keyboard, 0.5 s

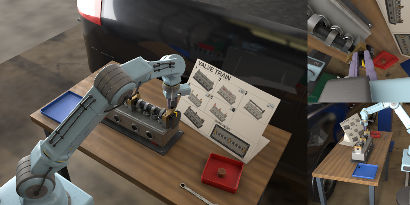R 69 834 980, 1 100 0, 96 -1 27, 12. Base. Camera 1030, 0 64 77, 100 0 0

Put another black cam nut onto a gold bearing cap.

> d2 r1 w6 e58 x12
